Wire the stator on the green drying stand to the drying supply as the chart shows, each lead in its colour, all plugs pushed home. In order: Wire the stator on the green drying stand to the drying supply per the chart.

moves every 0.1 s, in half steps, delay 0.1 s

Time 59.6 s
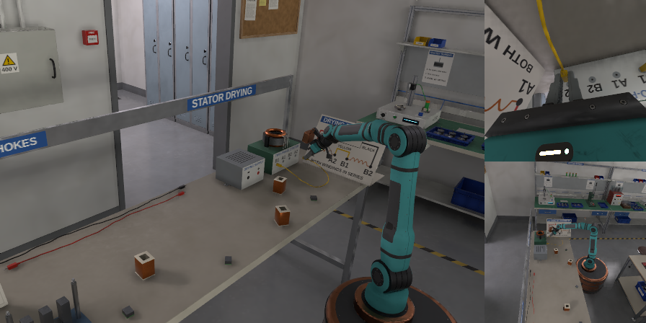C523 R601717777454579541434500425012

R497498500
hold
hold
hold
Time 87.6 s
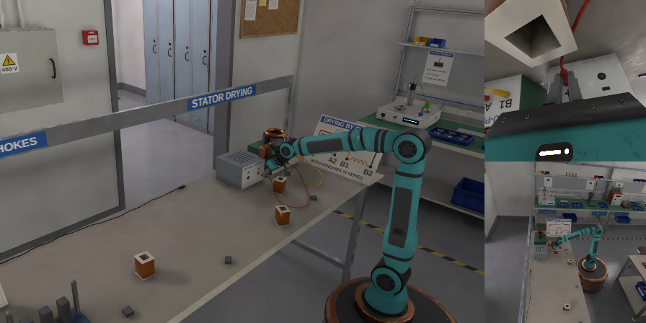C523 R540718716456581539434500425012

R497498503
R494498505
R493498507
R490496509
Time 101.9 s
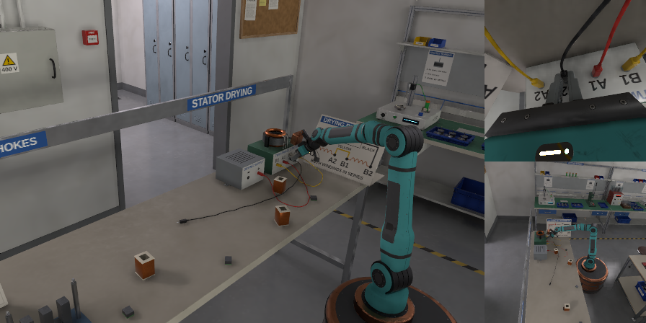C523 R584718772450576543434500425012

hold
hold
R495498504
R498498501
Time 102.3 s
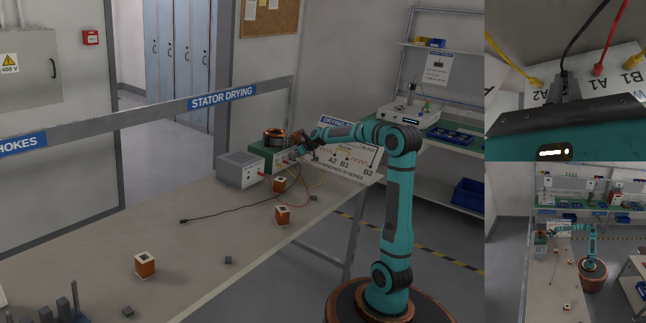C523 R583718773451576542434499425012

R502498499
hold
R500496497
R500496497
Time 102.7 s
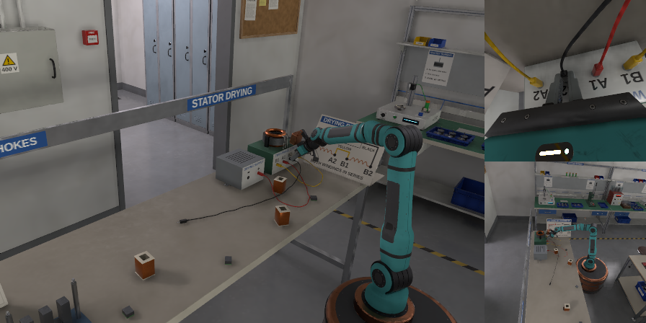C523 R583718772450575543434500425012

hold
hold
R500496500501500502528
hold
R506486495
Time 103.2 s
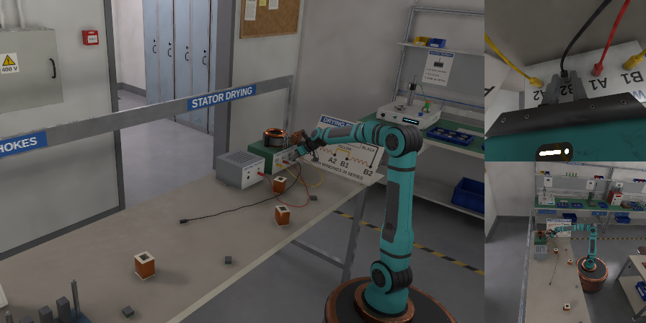C523 R583718773450575544434500425033

R512474487
R523450477
R526436466
R509430444500492500500
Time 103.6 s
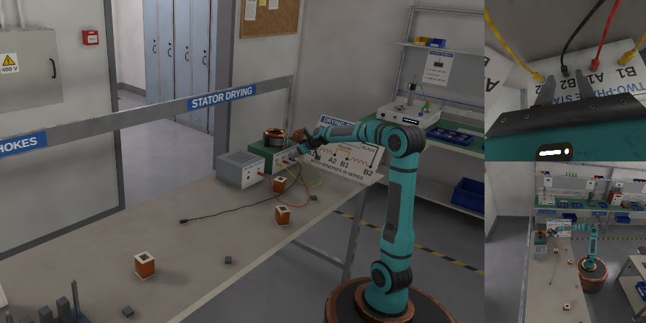C523 R586713770450575544434500425040

R482438420499484499500
R446462404500476497500
R421484400500470497500
R406500398499468498500
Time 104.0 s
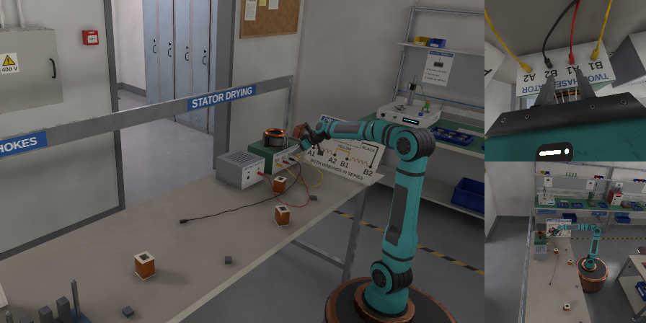C523 R582704757447575539441500419040

R403504397497466499500
R404502397497468499500
R404500396500468500500
R403500396500470500500
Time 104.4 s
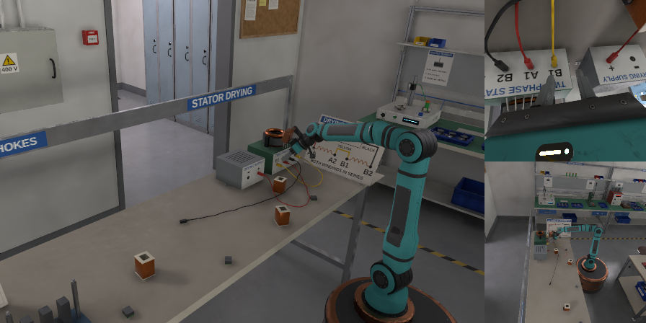C523 R565705739441576527458500409040

R403500396500470500500
R405498395497472499500
R407496396497472499500
R408496395498474501500
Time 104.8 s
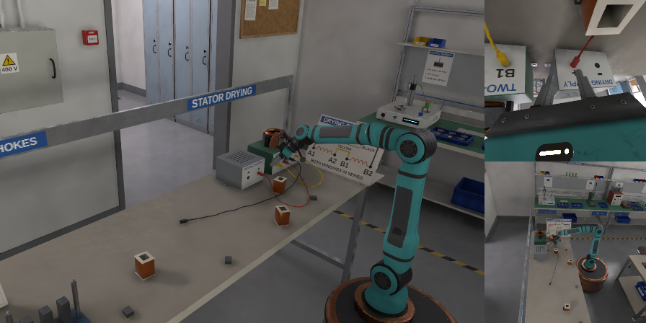C523 R548705721438577517475501403040

R407496395498474500500
R407494394498476500500
R408492395498476500500
R410492394500478500500
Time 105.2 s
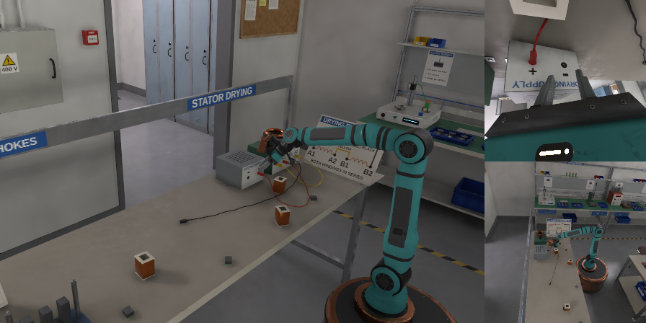C523 R531704703437577507489500401040

R410494396500478500500
R408494395500478500500
R407494396498476500500
R407494397498476500500
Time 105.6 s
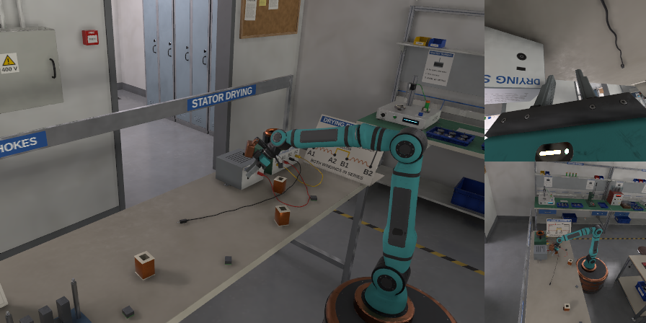C523 R515704685437578499503501400040

R406494398498476500500
R406492398500476500500
R405494400500474500500
R404494400500474500500
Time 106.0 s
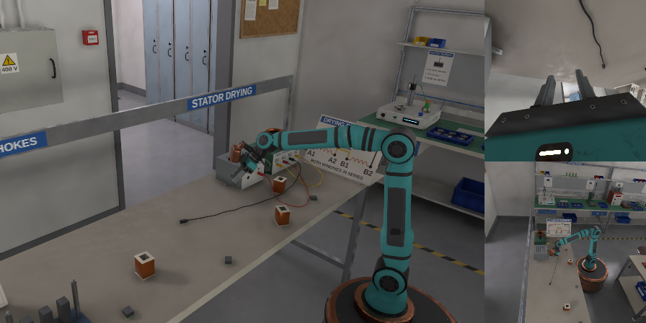C523 R499703667439578490517501401040

R405496402498474502500
R404494401498474501500
R404494403498474499500
R406494405500474500500
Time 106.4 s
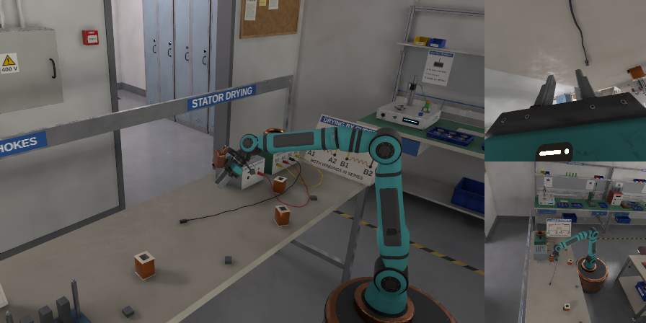C523 R482703650441578480532501405040

R411494410500476500500
R427494425499478502500
R444496444497484501500
R468496469
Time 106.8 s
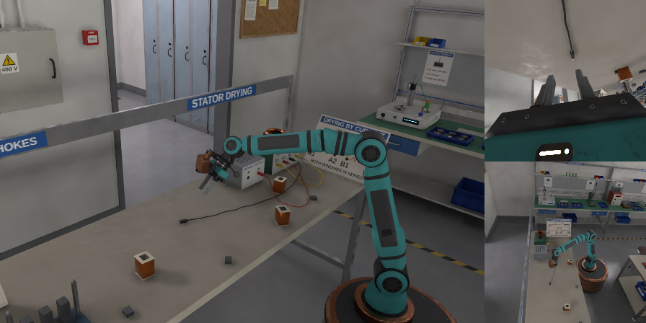C523 R467702635445579473545501411040

hold
hold
hold
hold
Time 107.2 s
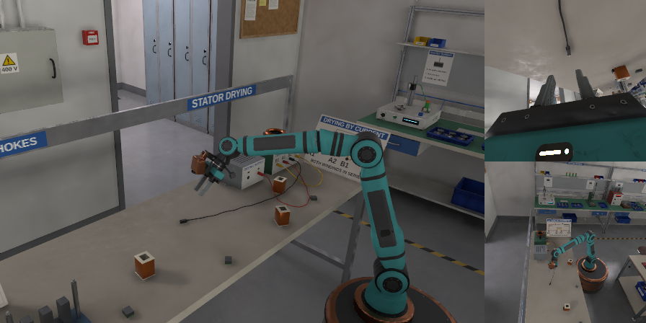C523 R464702632446579471547500412040

hold
hold
hold
R504496502
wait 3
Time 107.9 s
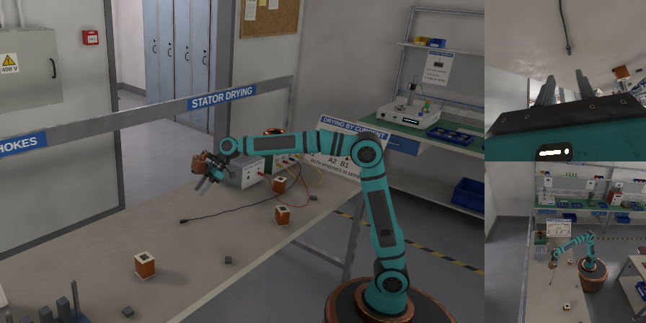C523 R464702632445579471547500412040

R492516489
R477540479
R460570465
R449588456
R449594455
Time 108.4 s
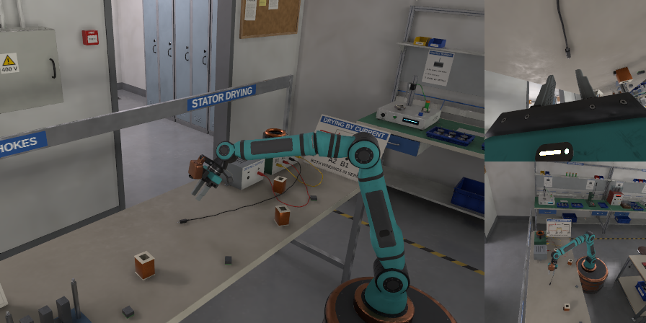C523 R460708629446579471547500412040

R454594459
R468578476
R481560485
R494534494
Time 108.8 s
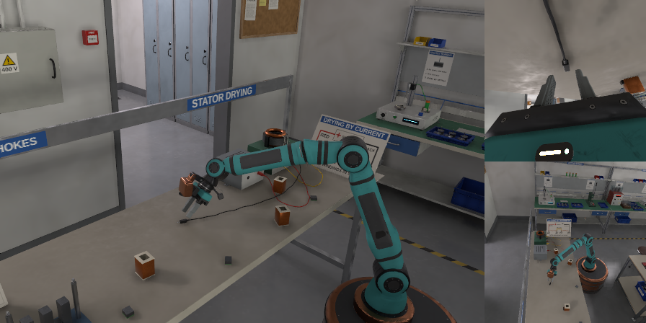C523 R451725622446579471547500412040

hold
hold
R502496501502502501496
hold
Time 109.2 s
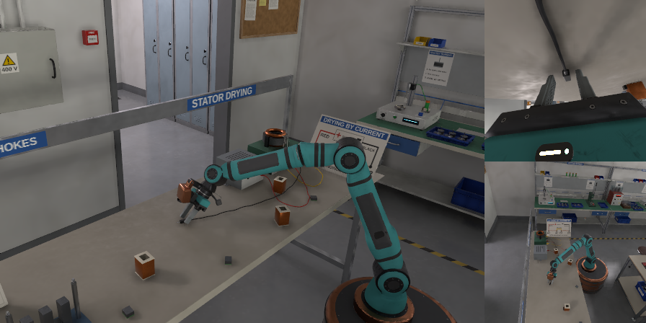C523 R450730621446579471547500412040

hold
hold
R503496499500500500464
hold
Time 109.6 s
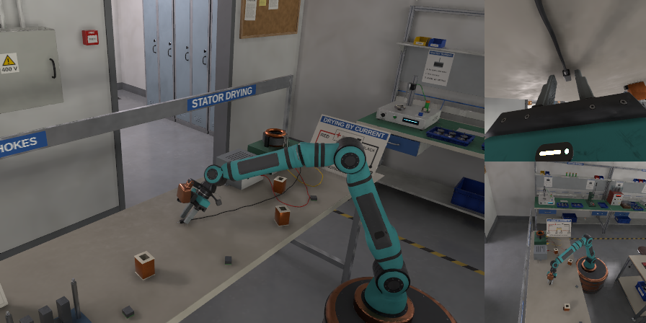C523 R450730622445579472547501412036

hold
hold
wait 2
R503474499
R507450504
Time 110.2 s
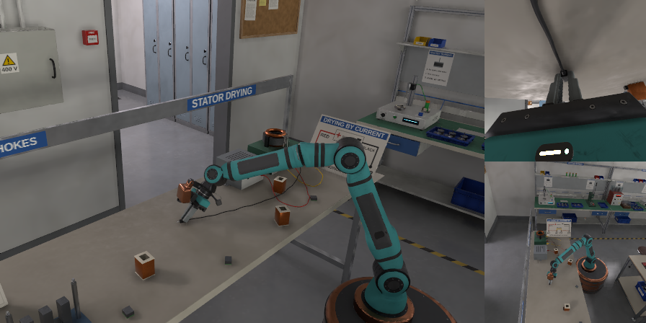C523 R450730622445579472547501412012

R528426515499508502500
R555424533499516502500
R583434548499526502500
R599444558500530500500
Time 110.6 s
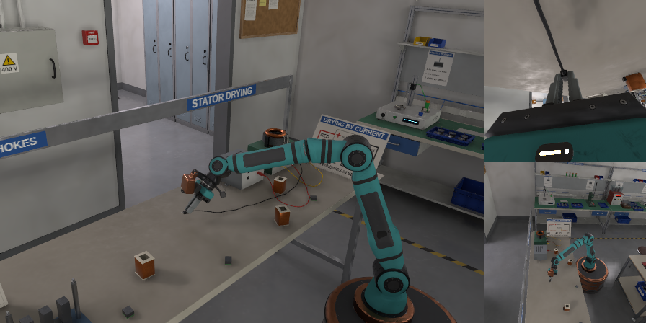C523 R456719625443578474541500409012

R606454563500534500500
R608456566500534500500
R607456565502534501500
R609456565502534500500
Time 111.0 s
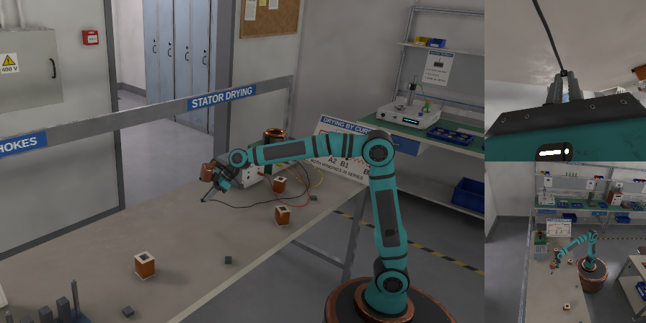C523 R474711636439578486522500403012

R608458569502536500500
R609464571500538500500
R607472577500538500500
R605478580500540500500
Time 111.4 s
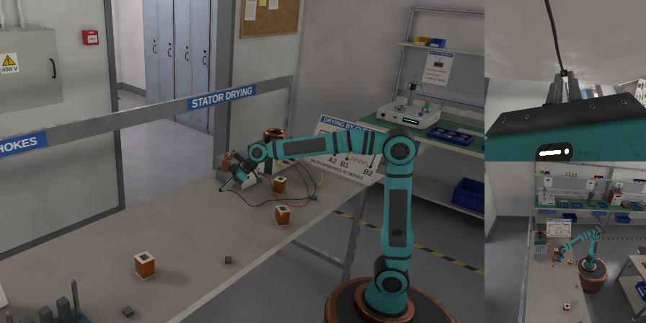C523 R492704648436577499501500400012

R604488588502542500500
R601496590502544500500
R597506595502544500500
R592514597502546502500
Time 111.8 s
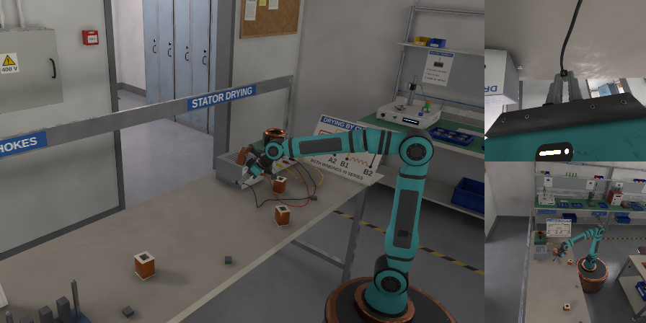C523 R510702664438577515476500403012

R589520600502546501500
R587524600503546501500
R586528600502546499500
R578530597502544499500
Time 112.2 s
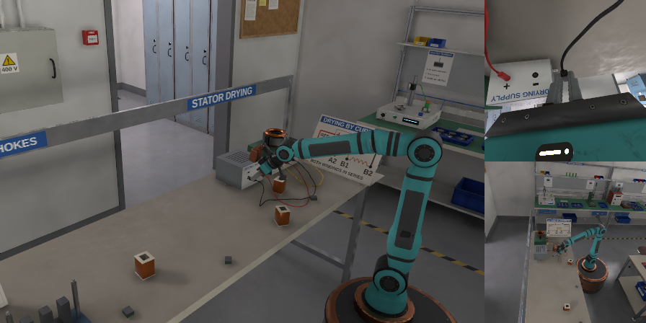C523 R526706681443576532451499413012

R549538587502534499500
R516544574502522499500
R485546555502512499500
R475538539
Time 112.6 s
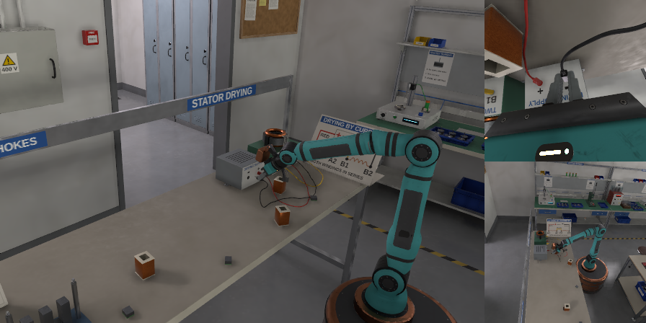C523 R533713696451576542435500424012

R482522519
hold
hold
R503496500
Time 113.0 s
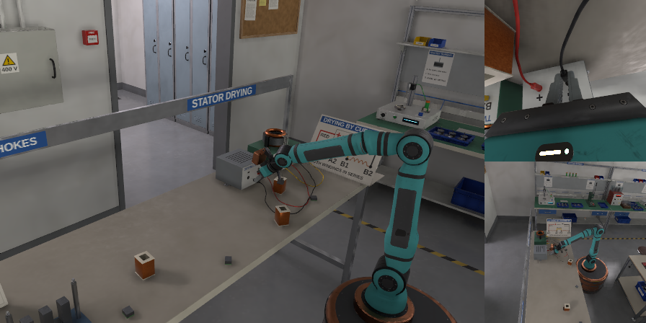C523 R530718699452576543434500425012

hold
hold
hold
R490498509
R479500516500500503500
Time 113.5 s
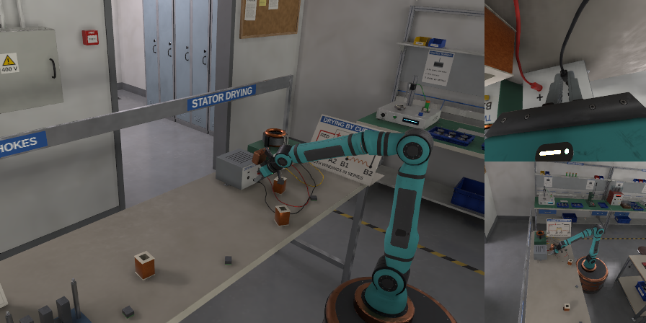C523 R530718700452576543434500425012

R476502521
R481500517
R486496515
R485496513
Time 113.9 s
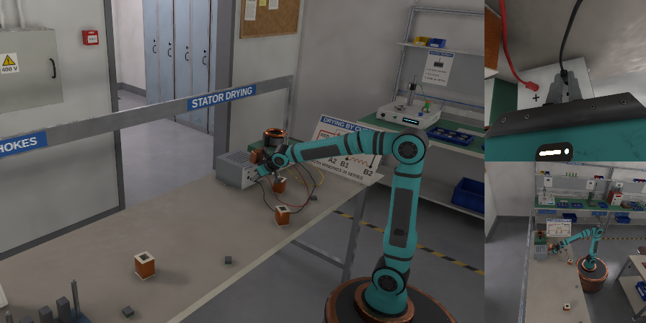C523 R526718703451576543434500425012

R485496516
R483496517
R485496516
R484496515
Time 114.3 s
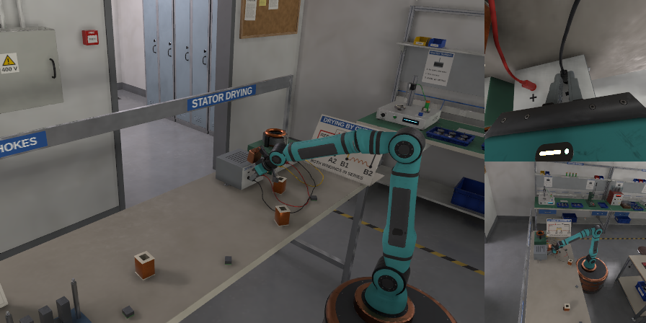C523 R524718704452577542434500425012

R487496512
R490496509
R494496508
R498496504
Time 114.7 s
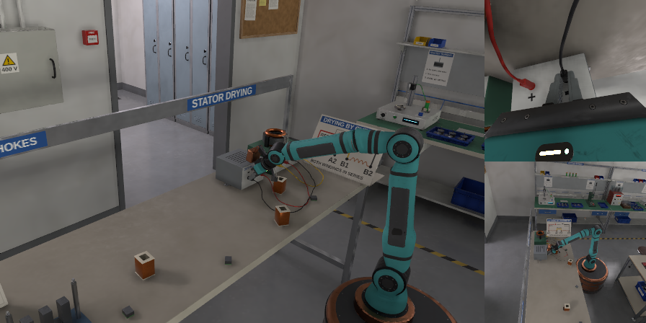C523 R523718705453577542434500425012

R501496501
R503496500
hold
hold
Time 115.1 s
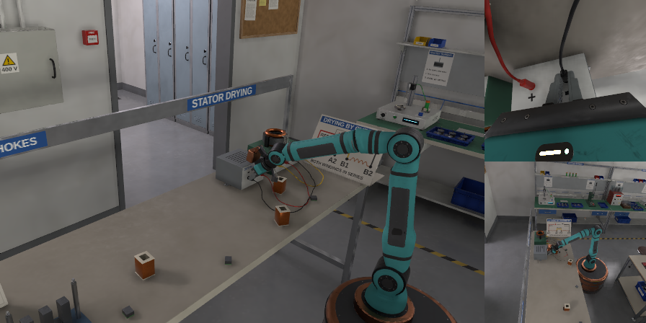C523 R523718705451576542434499425012

R500496503501500501528
R500494503
R504486496
R513472488
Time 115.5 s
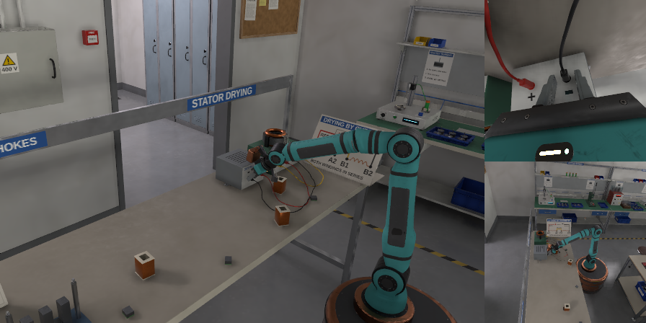C523 R523718705451576543434499425040

R525450477
R538434474
R561422484
R579418502497500503500
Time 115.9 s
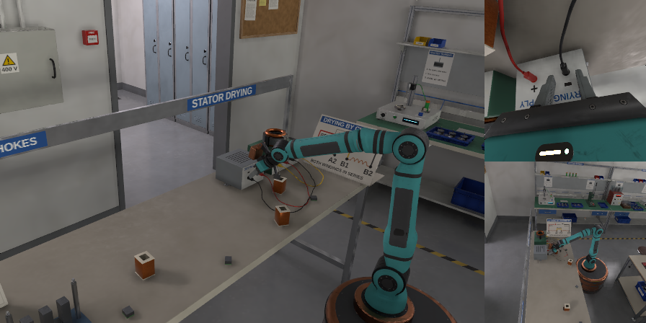C523 R526711703451576543434500425040

R597430531496500504500
R606444553494500505500
R609456566494500505500
R609458569494500505500
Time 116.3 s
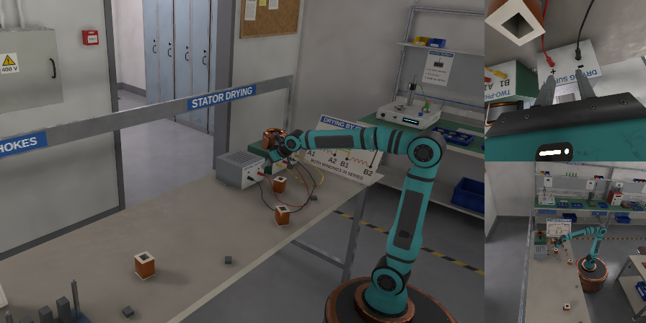C523 R542699706449576541434496425040

R610458568495500504500
R610458568495502504500
R609456567495502504500
R607454568494502505500
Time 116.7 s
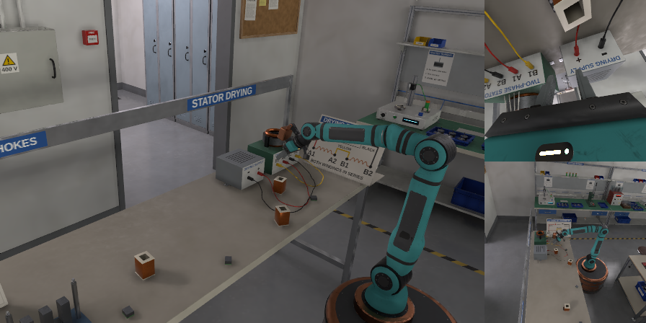C523 R561692718447575538434492425040

R608452568494500505500
R608450568496500504500
R606450566495500504500
R605446565495500504500
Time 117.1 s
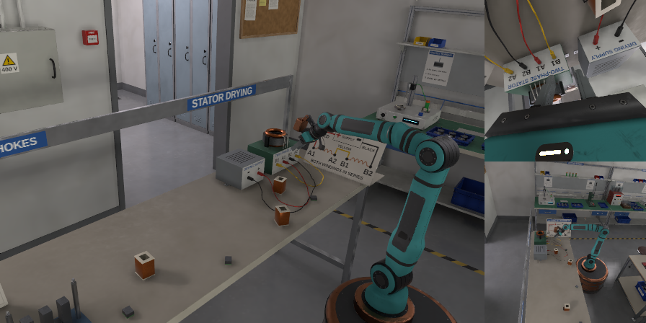C523 R580684730444575535435486426040

R605446565495500504500
R605444565495502504500
R605442565495502504500
R603440564495502504500
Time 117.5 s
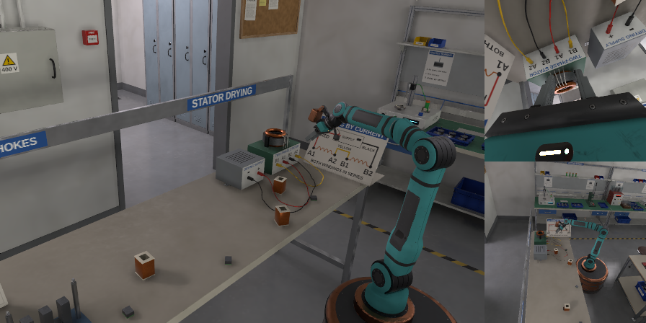C523 R598675742442574533435482426040

R604440563495500504500
R604442563495500504500
R605444565495500504500
R606448564495500504503
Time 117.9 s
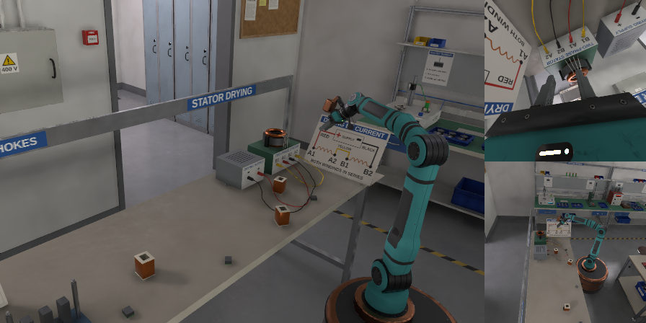C523 R617665753439573531436478427040

R606456567493500504500
R609464567493500504500
R609476570492502507500
R612486570492502507506
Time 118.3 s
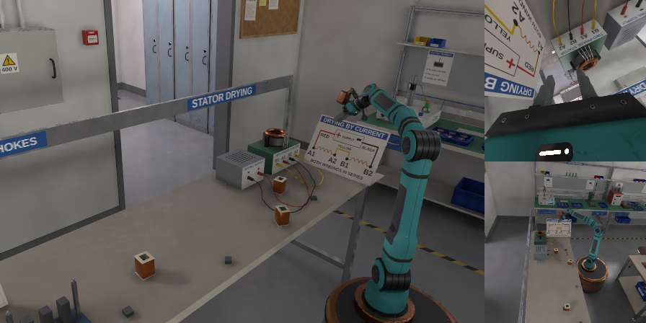C523 R636656765437573528437473427043

R610498571491500508500
R610506571491500508504
R606514569491500508500
R601514563492500507500
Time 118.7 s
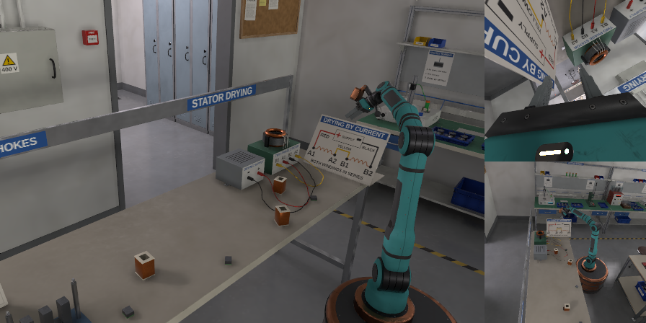C523 R655656778434571524438466429053

R583512552494500505500
R561508539495500504500
R533504519
R514498507498500501503
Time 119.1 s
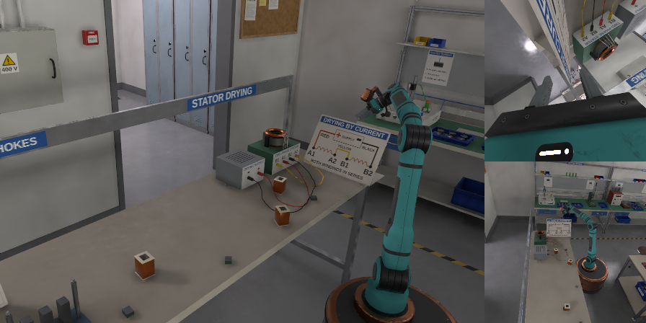C523 R671658789431569521439461431053

R502498499500500500500
hold
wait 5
R498496494
hold
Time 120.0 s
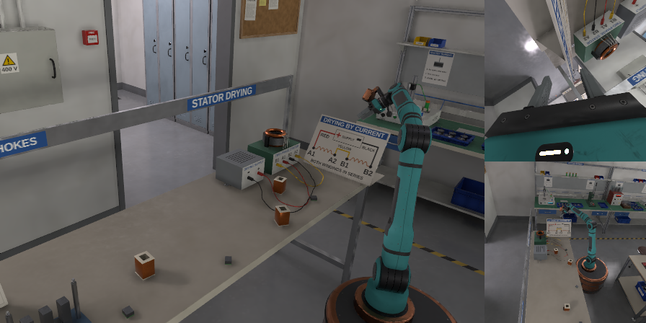C523 R673659790431569521439460431056

R498496494
hold
hold
R489510496497500500495
R479524494493498501489
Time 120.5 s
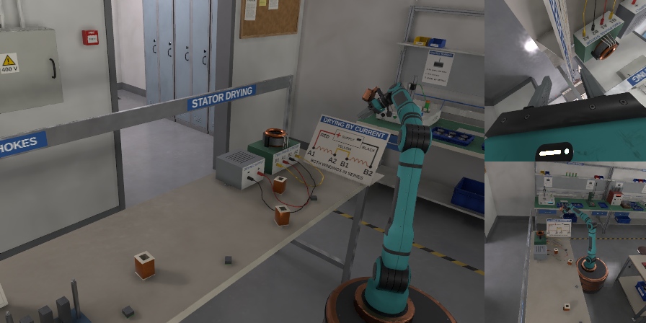C523 R673658790431569521439460431056

R468538494490498504500
R466542492490498504494
R466540492489498502500
R468538491489496502496
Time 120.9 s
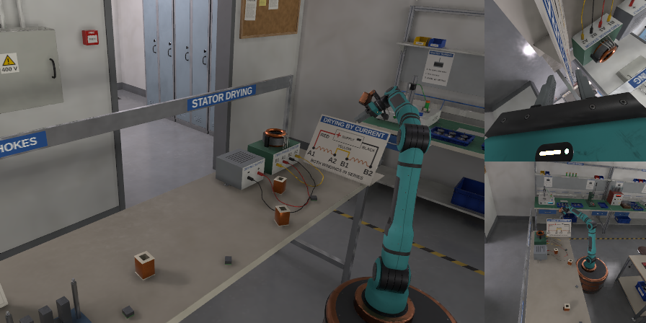C523 R668664789430569517441456433039

R472536493489496502500
R476530491
R485518492496498501500
R492506494
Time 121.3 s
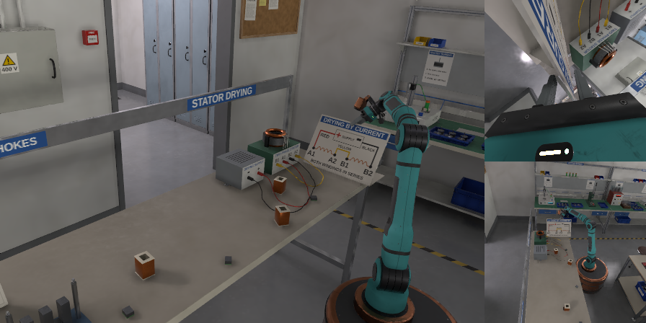C523 R663671789429569511442451435035

hold
R499498498500500500495
hold
R500496497500500500470
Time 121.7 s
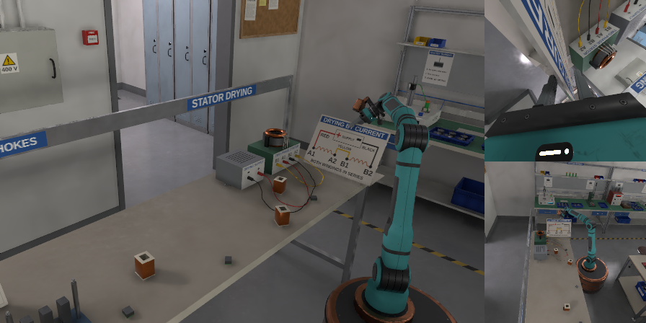C523 R662673788428569510443450435030

R500496497
hold
hold
hold
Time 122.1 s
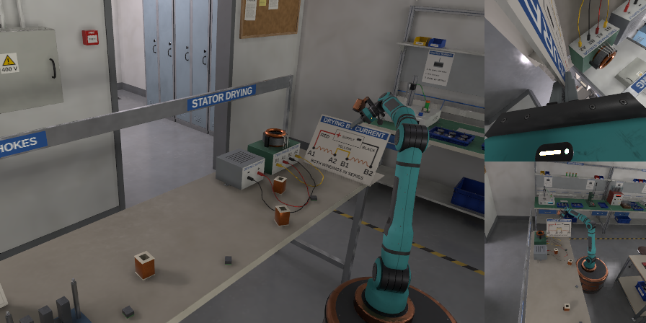C523 R662673788428569510443450435003

hold
R496476493502500499500
R492452488505500496500
R488430484506500495500
R488422481507500496500
R488420484507500496500
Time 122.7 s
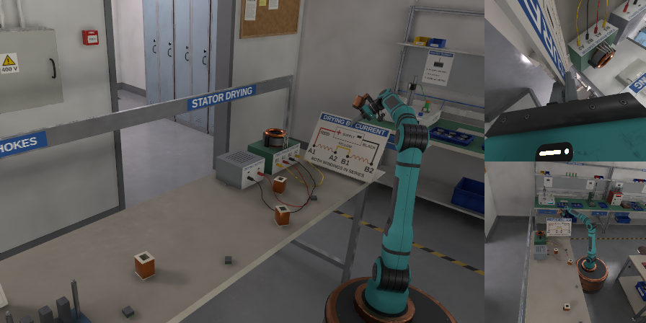C523 R661667787430571511442453434003

R487418482507500496500
R483416475507500496500
R476418460507496496500
R461430428506490498500
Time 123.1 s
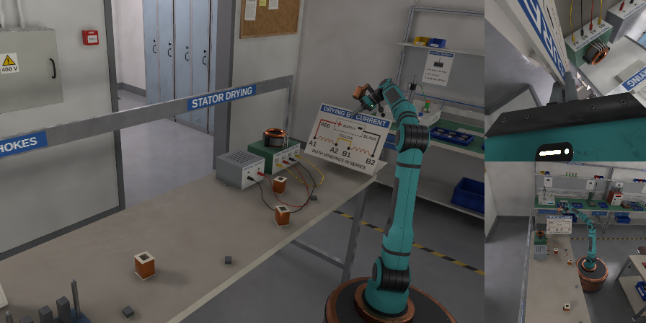C523 R659653784432572514440458432003

R444446395506482498500
R431468365503474500500
R427482349502470499500
R422492344500468500500
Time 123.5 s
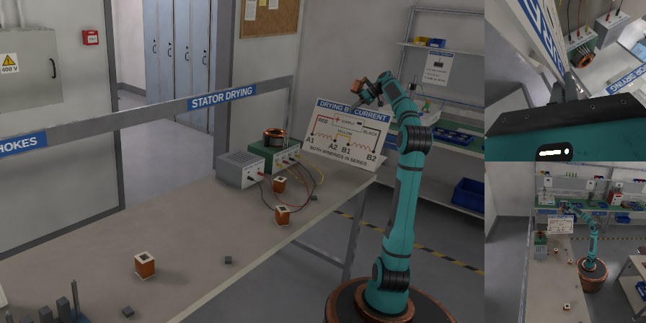C523 R650643769433573511446461425003

R420496344500468500500
R417496345498468501500
R413496347500466500500
R407496351500466500500
